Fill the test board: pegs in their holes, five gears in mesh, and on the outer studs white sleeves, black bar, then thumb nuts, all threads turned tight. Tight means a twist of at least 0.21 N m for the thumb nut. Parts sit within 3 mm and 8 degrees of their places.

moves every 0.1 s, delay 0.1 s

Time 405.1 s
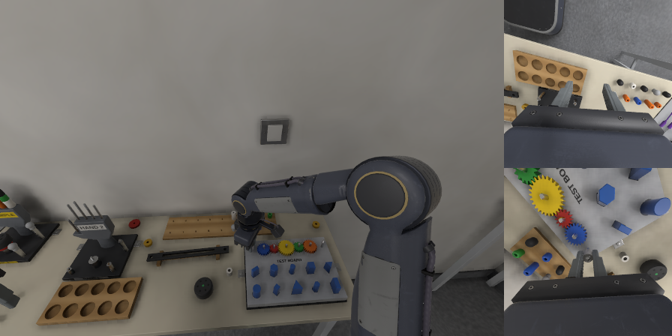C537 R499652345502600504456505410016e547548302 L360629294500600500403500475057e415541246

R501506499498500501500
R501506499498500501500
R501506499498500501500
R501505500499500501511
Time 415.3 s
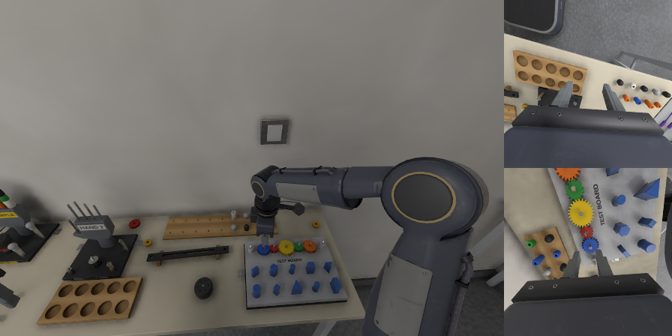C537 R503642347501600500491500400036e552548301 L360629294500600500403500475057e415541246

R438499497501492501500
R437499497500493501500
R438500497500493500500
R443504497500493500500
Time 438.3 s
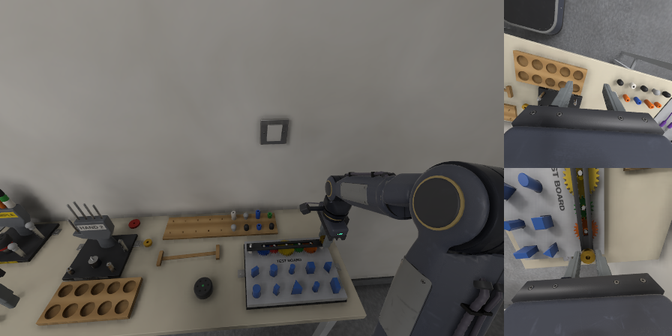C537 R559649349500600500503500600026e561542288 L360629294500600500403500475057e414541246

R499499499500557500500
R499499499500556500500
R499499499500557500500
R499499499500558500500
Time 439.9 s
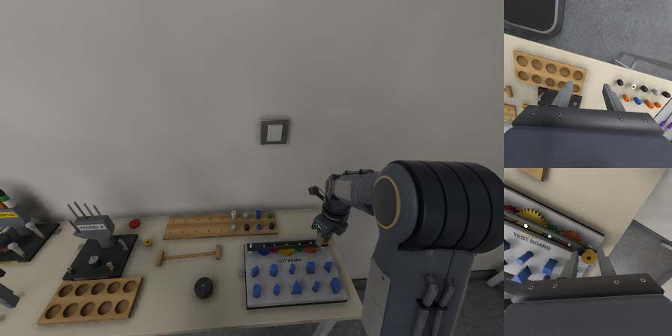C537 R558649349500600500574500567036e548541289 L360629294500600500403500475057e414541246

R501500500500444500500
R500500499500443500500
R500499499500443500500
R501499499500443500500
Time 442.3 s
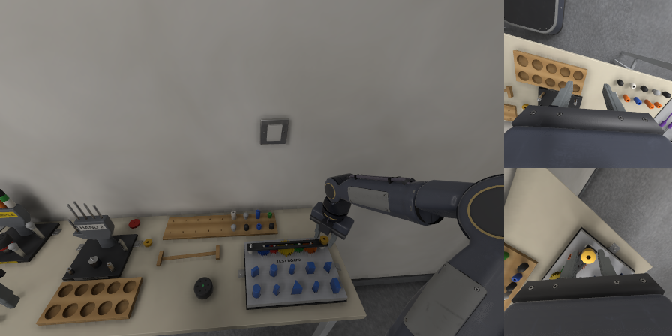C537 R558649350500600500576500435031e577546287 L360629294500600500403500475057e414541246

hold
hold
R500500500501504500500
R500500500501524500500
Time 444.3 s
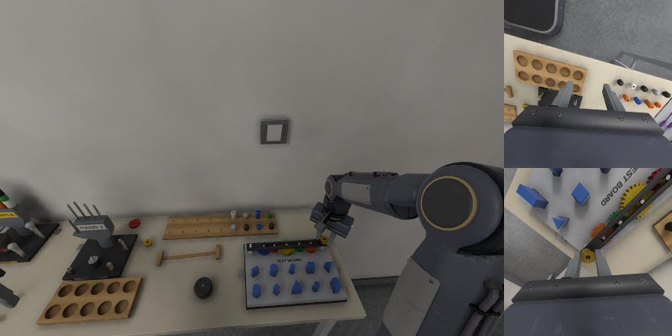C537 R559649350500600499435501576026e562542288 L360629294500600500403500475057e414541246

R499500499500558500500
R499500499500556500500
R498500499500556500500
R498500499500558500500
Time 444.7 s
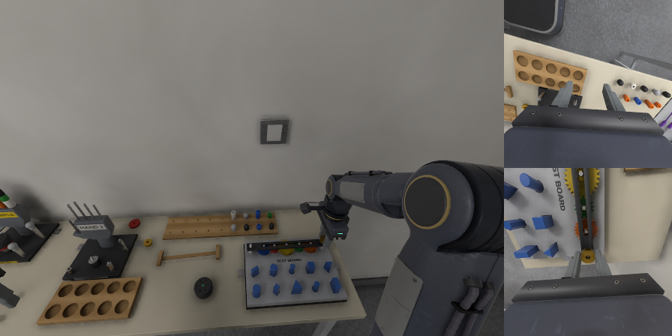C537 R559649350500600500514500599026e556541289 L360629294500600500403500475057e414541246

R498500499500557500500
R500500499500558500500
R500500499500557500500
R500500499500557500500
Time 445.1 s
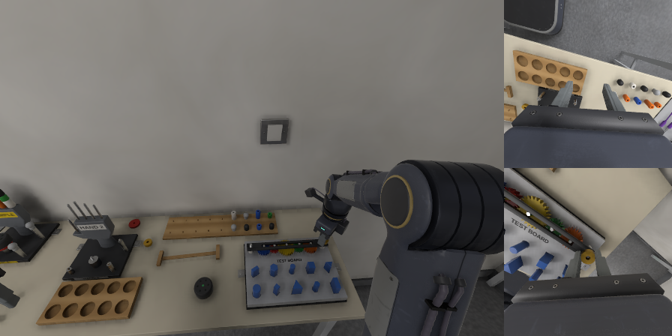C537 R558649350499600500583500555025e549541289 L360629294500600500403500475057e414541246

R499500499500553500500
R499500498500535500500
hold
R499499498500502500500
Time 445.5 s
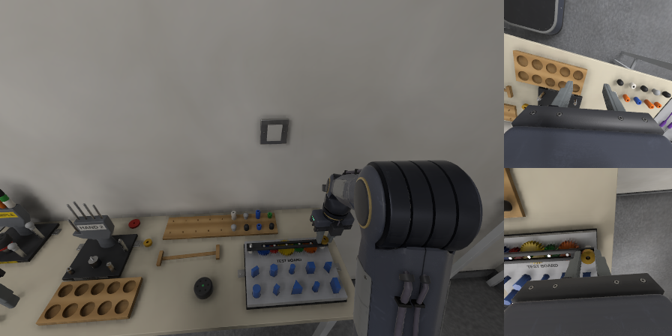C537 R558649350500600501600500507025e543542290 L360629294500600500403500475057e414541246

hold
hold
R499500498500499500512
R499500497499495500500
R499500497499476500500
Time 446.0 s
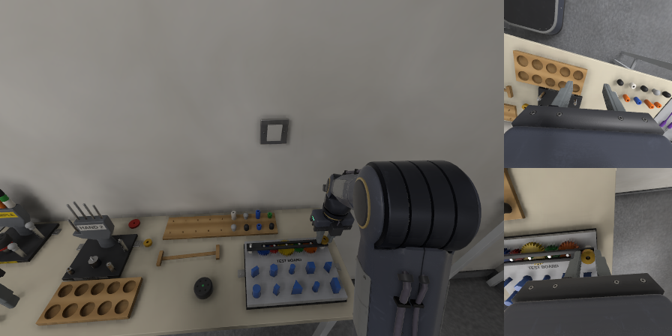C537 R558649350500600501600500506025e543542290 L360629294500600500403500475057e414541246

R499500497500455500500
R500500498500443500500
R501499499500442500500
R501499500500443500500
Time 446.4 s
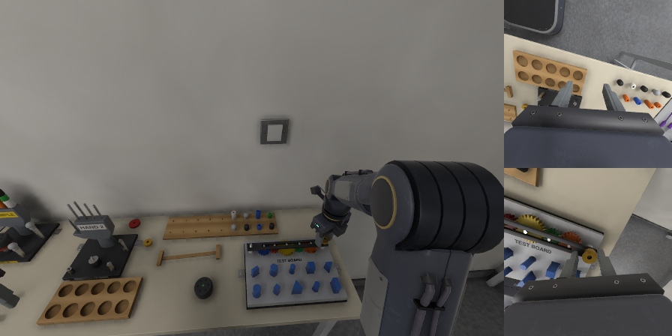C537 R558649349500600500581500558037e549541289 L360629294500600500403500475057e414541246

R501499499500442500500
R501500499500444500500
R501500499500443500500
R500499499500443500500
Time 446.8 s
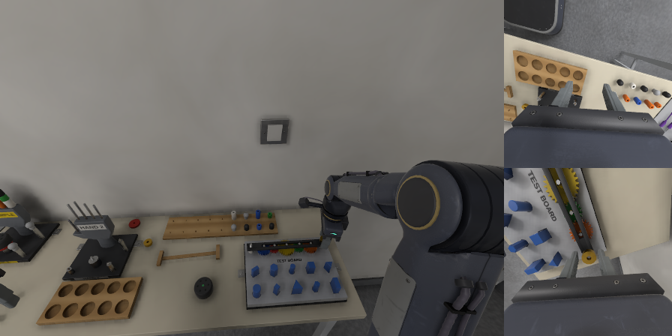C537 R558649349500600500501500600037e558541288 L360629294500600500403500475057e414541246

R500499499500443500500
R501500499500442500500
R501500499500442500500
R500500499499443500500
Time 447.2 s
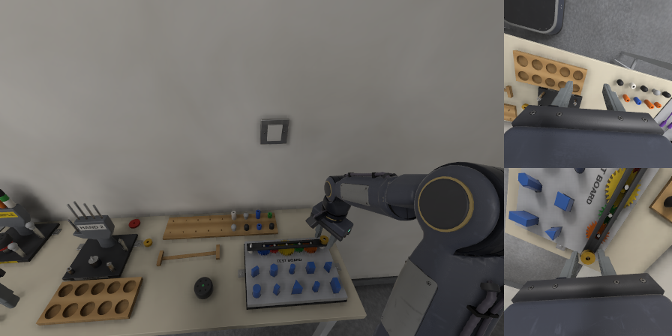C537 R558649349501600500426500567037e564542288 L360629294500600500403500475057e414541246

R500499499499442500500
R501499500500442500500
R501499500500443501500
R500500499500443500500
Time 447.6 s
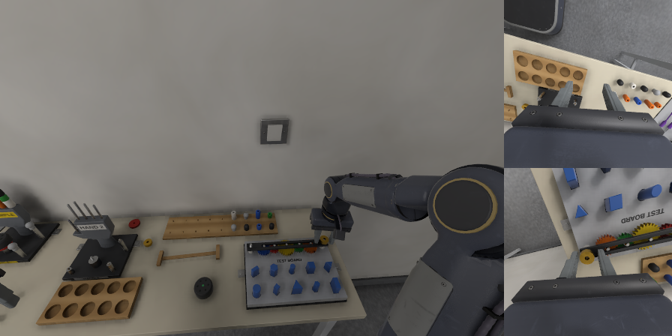C537 R558649349501600500401501488037e568543288 L360629294500600500403500475057e414541246

R500500499500443500500
R500500499500442500500
R501499499500442500500
R501499499500443500500
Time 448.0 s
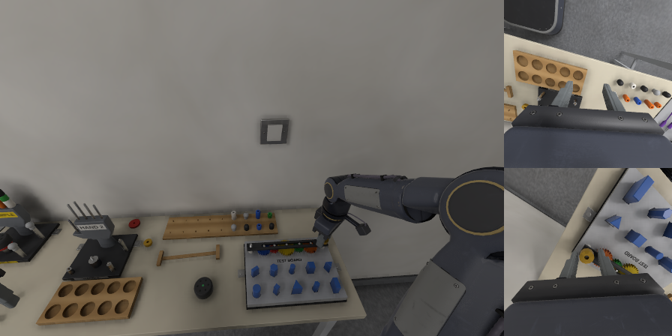C537 R558649349500600500435500424037e571544288 L360629294500600500403500475057e414541246

R501500499500442500500
R500500500500443500500
R500500499500443500500
R500499499500443500500
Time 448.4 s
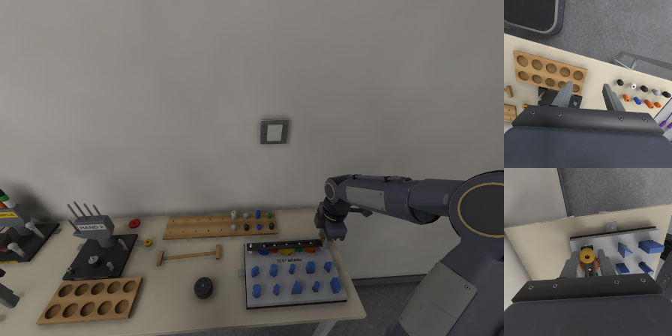C537 R558649349500600500513500401037e575545288 L360629294500600500403500475057e414541246

R501499499500446500463
R501499499500466501500
R500500499500486501500
hold
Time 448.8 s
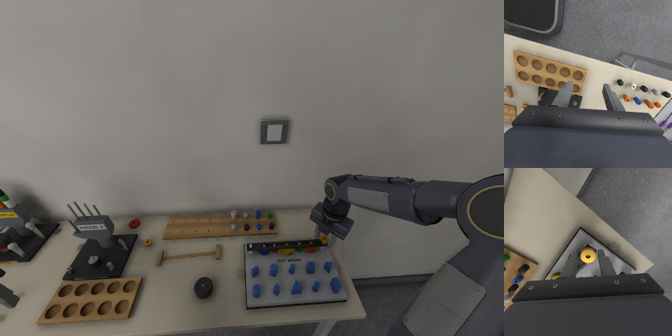C537 R558649349500600500575500434037e578546287 L360629294500600500403500475057e414541246

hold
hold
R500499500500504500500
R500499500500524500500
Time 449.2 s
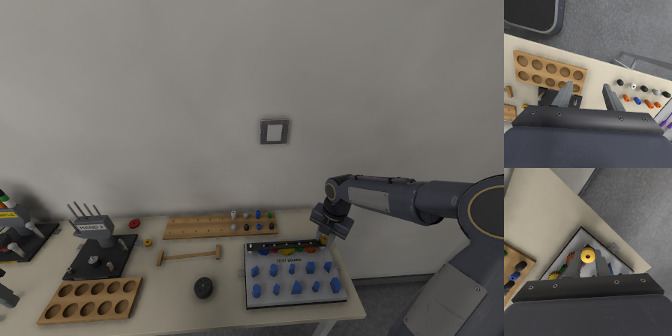C537 R558649349500600500575500434025e578546288 L360629294500600500403500475057e414541246

R500499500500545500500
R501500500500555500500
R501500499500558500500
R501500499500558500500
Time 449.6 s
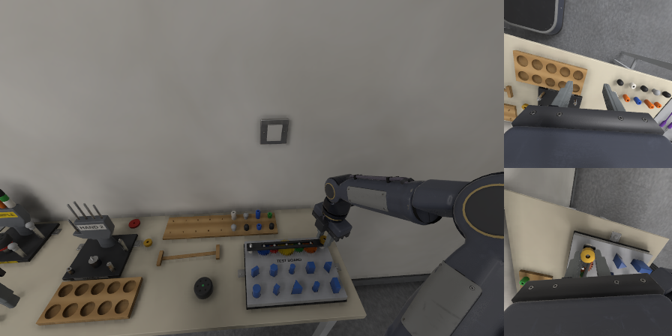C537 R558649349500600500521500402025e575545288 L360629294500600500403500475057e414541246

R501500498500558500500
R501500498500558500500
R501499498500558500500
R501499497500557500500
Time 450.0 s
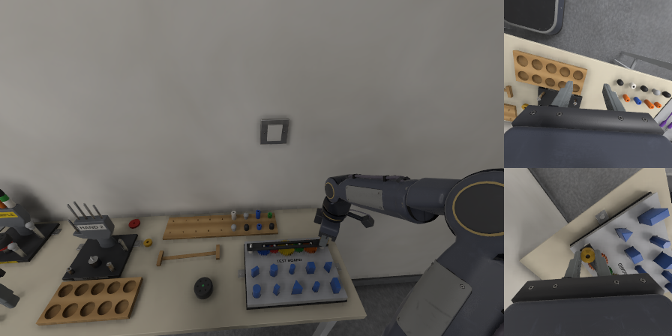C537 R558649350500600501440500420025e571544287 L360629294500600500403500475057e414541246

R500499497499557500500e487496501
R500500496499558500500
R500500496499557500500
R499500496499558500500
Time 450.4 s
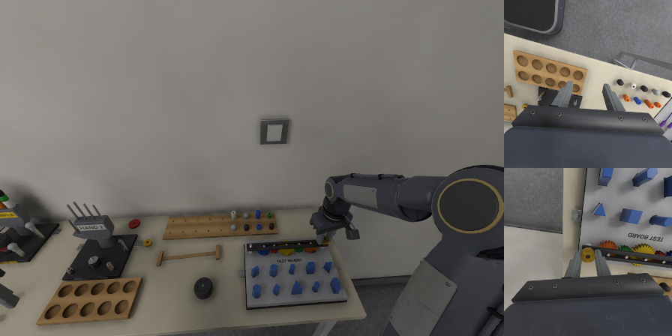C537 R558649350500600501400500491025e567543288 L360629294500600500403500475057e414541245

R499500496499557500500
R498500496499557500500
R498500496500558501500
R498500496500558501500
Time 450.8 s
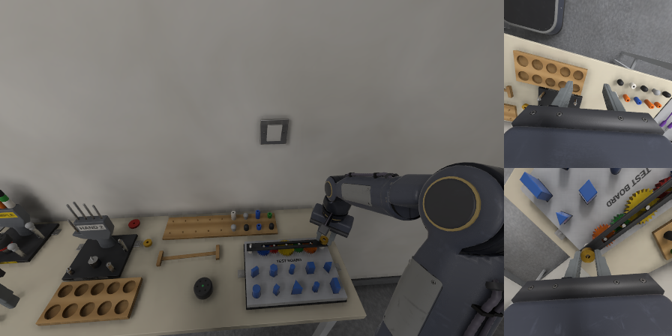C537 R559649350501600500427500569025e562542288 L360629294500600500403500475057e414541246

R497500497500557501500
R497500497500557501500
R497500497500556501500
R497500498500558501500
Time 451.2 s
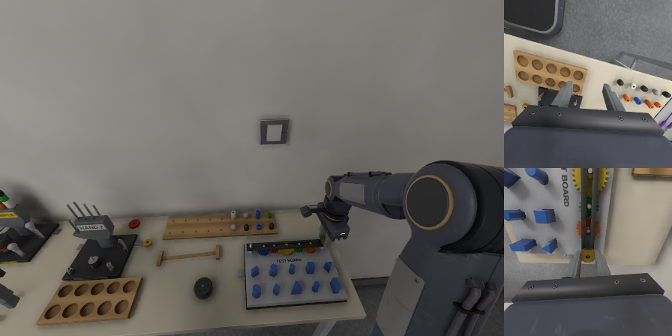C537 R559649349501600500492500600025e558541288 L360629294500600500403500475057e414541246

R497500498500558501500
R497500499500558501500
R497500499500558501500
R497500499500556500500
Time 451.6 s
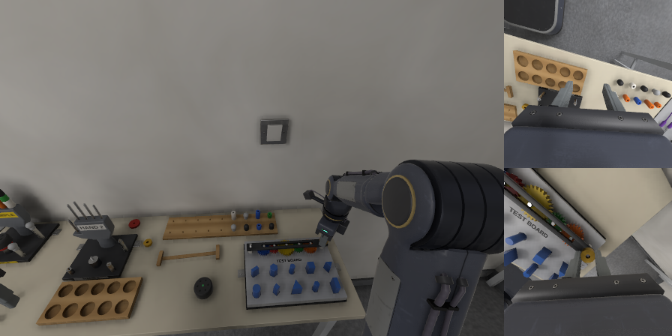C537 R559649349500600500570500571025e550541289 L360629294500600500403500475057e414541246

R498500500500552500500
R498499500501534500500
hold
hold
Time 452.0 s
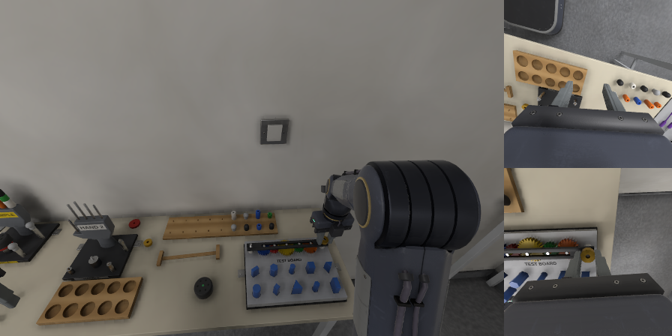C537 R559649349500600500600500508025e542542290 L360629294500600500403500475057e414541246

hold
R498499501501500500512
R498499502501496500500
R498499502501475500500
R499500501501454500500
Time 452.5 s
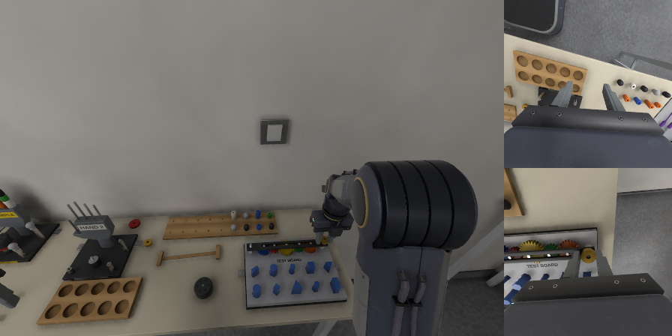C537 R558649350500600500599500513036e542542291 L360629294500600500403500475057e414541246

R501500499500444500500
R501499499500442500500
R501499499500443501500
R501500499500442501500
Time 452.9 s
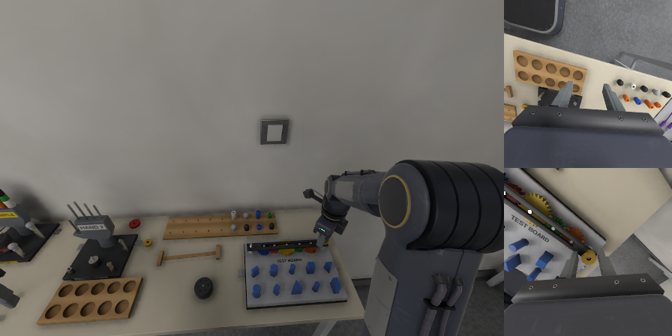C537 R558649350500600500550500587037e553541289 L360629294500600500403500475057e414541246

R501500499500441500500
R500499499500441500500
R500499499500443500500
R501500500500442500500
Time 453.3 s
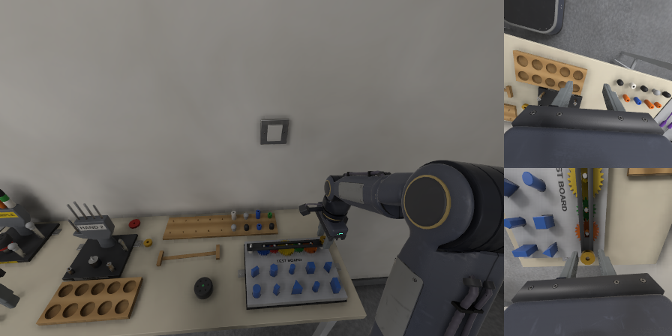C537 R558649350500600500467500594037e560542289 L360629294500600500403500475057e414541246

R501500499500441500500
R501499499500441501500
R501499499500443500500
R501500499500443500500
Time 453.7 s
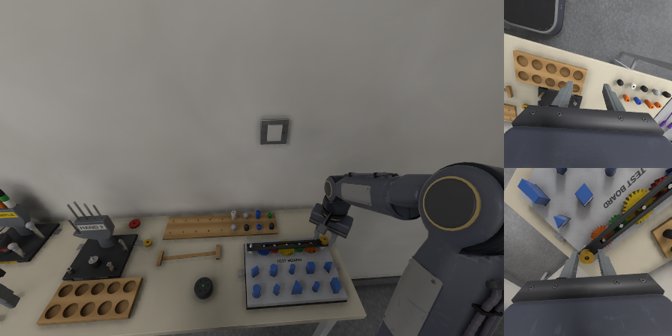C537 R558649350500600500407500536037e565543288 L360629294500600500403500475057e414541246

R500500499500443500500
R500499499500443500500
R500499499500442500500
R501500500500442500500
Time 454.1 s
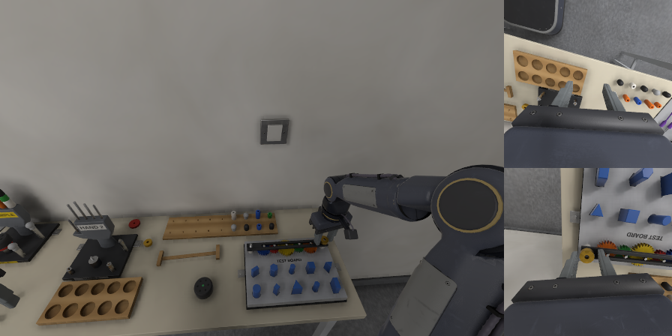C537 R558649350500600500411500454037e569544288 L360629294500600500403500475057e414541246

R501500500500441500500
R501499499500443500500
R500499499500442500500
R500500499500446500463
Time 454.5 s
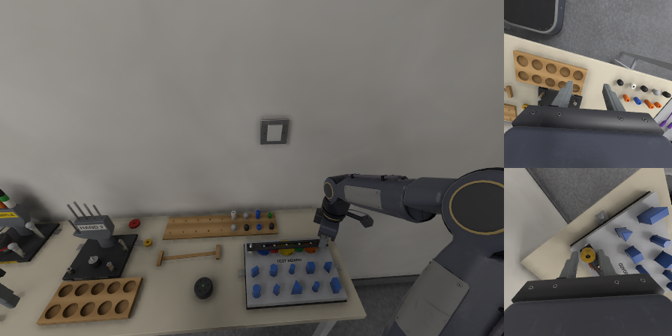C537 R558649350501600500478500402037e573545288 L360629294500600500403500475057e414541246

R500500499500467500500
R501500499500486500500
hold
hold
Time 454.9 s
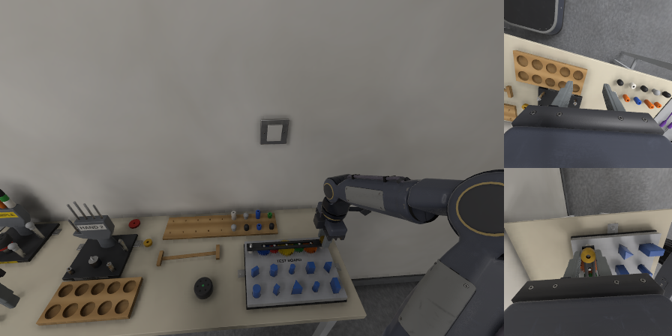C537 R558649349501600500508500400025e575545288 L360629294500600500403500475057e414541246

hold
R500499500501505500500
R500499500501524500500
R500499500500545500500
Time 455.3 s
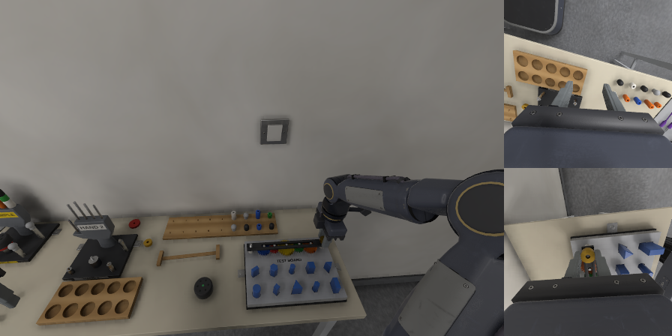C537 R558649350501600500493500400025e574545288 L360629294500600500403500475057e414541246

R500499500500555500500
R500499500501559500500
R500499499501557500500
R500499499500558500500
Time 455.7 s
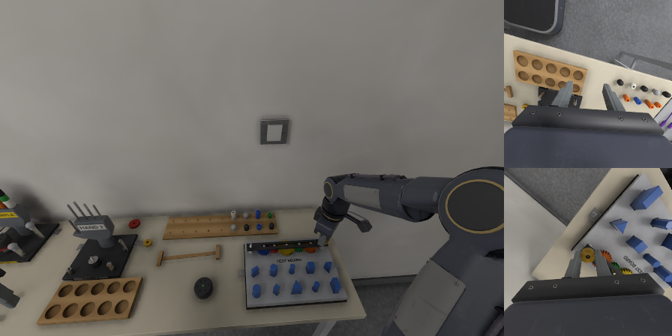C537 R558650350500600499422500438025e570544288 L360629294500600500403500475057e414541246

R500499499500557500500
R499499498500558500500
R499499498500558500500
R499499498500555500500
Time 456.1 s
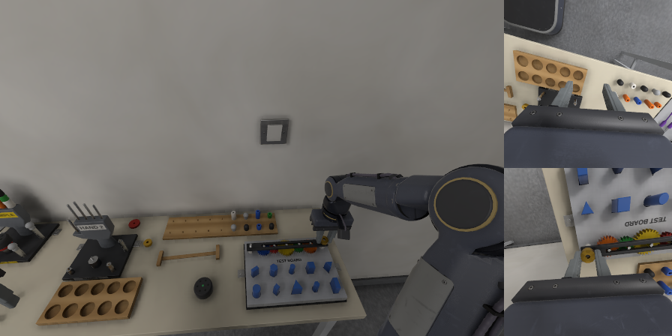C537 R558650350500600499402500518025e567543288 L360629294500600500403500475057e414541246

R498499498500543500500
R498499498500528500500
R498499498500522500500
R498499499500520500500
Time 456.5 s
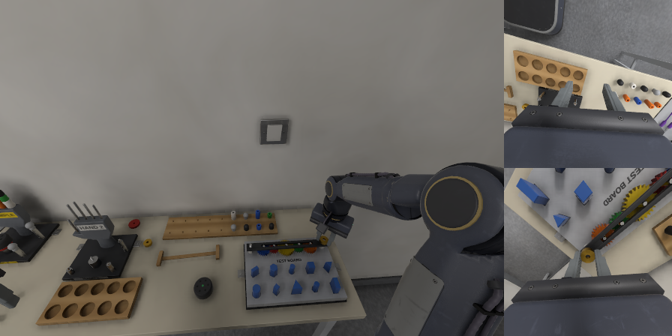C537 R559650350500600500423500563025e564542288 L360629294500600500403500475057e414541246

R497499499500520500500
R497499499500520500500
R497499499500520500500e491499501
R497499499500520500500
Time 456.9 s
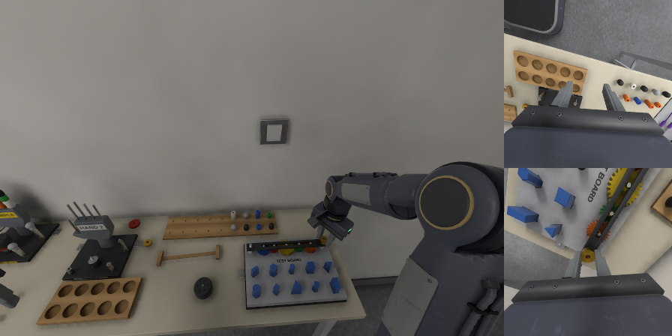C537 R559650350500600500445500583025e562542289 L360629294500600500403500475057e414541246

R497499499500520500500
R497499499500520500500
R497499499500520500500
R497499499500520500500
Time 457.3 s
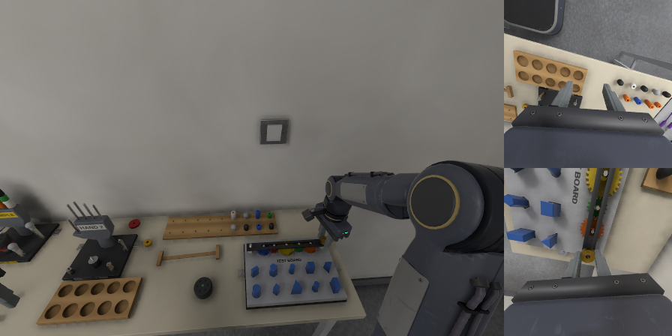C537 R559650350500600500473500596025e559542289 L360629294500600500403500475057e414541246

R497499499500519500500
R497499500500519501500
R497499500500520501500
R497499500500520501500
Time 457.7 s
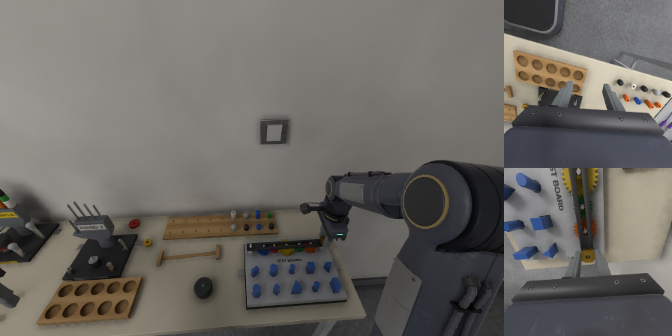C537 R559650350500600500498500600025e558541289 L360629294500600500403500475057e414541246

R497499500500520501500
R497499500500519501500
R500499499500497500500
hold
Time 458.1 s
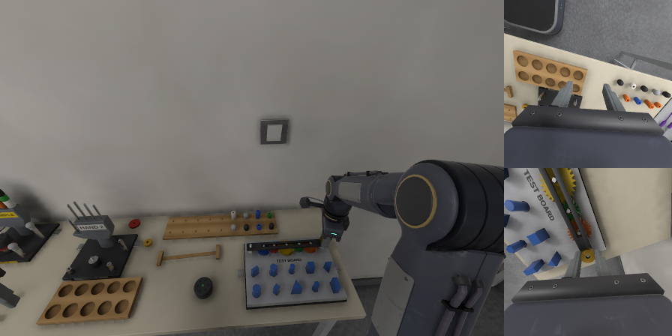C537 R559650349500600500520500598025e556541289 L360629294500600500403500475057e414541246

hold
hold
hold
R500499499500504500500
R500499499500509500500
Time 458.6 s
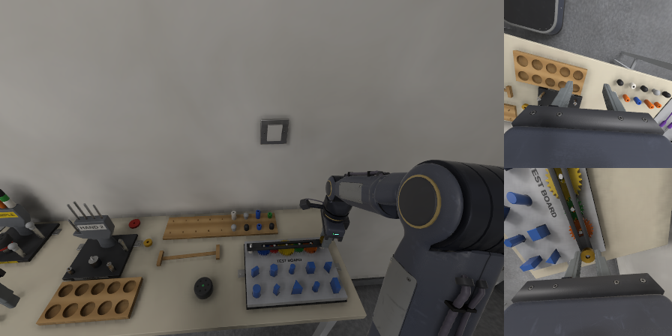C537 R559650349500600500516500599025e556541289 L360629294500600500403500475057e414541246

R500499499500512500500
R500499500500512500500
R500499500500508500500
hold
